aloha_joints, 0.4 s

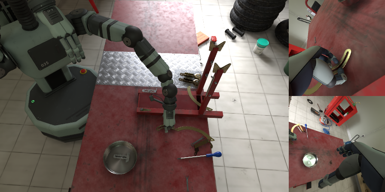R joints 170 -17 37 50 65 -72 -26, 448 12 535, 0 0 -100, 100 0 0, 81, tips 13 -10 103, 18 89 104, 3 90 105, -11 90 102. L joints 102 19 5 55 -24 -24 -44, 652 251 -1, -1 0 -100, -77 64 1, 8, tips 15 -24 91, 15 -52 92, 5 -37 54, -8 -35 49. Torso joints 291. Camera 919 -132 945, -42 37 -83, 67 74 0
[1.779, 0.327, 0.082, 0.960, -0.426, -0.414, -0.774, 0.10, 0.015, -0.024, 0.091, 0.015, -0.052, 0.092, 0.005, -0.037, 0.054, -0.008, -0.035, 0.049, 2.962, -0.304, 0.644, 0.879, 1.128, -1.256, -0.456, 1.00, 0.013, -0.010, 0.103, 0.018, 0.089, 0.104, 0.003, 0.090, 0.105, -0.011, 0.090, 0.102, 0.291]

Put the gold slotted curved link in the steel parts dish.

[1.898, 0.323, 0.056, 1.049, -0.416, -0.433, -0.759, 0.00, 0.015, -0.027, 0.089, 0.015, -0.048, 0.090, 0.005, -0.037, 0.054, -0.008, -0.035, 0.049, 2.964, -0.302, 0.646, 0.881, 1.129, -1.254, -0.456, 1.00, 0.013, -0.010, 0.103, 0.018, 0.089, 0.104, 0.003, 0.090, 0.105, -0.011, 0.090, 0.102, 0.291]
